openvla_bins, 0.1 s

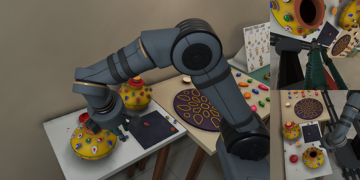R -47 149 705, 18 56 81, -30 -75 59, 30. Base. Camera 1426, 7 -80 -59

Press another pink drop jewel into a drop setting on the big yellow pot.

139 125 141 120 127 136 60 128 128 128
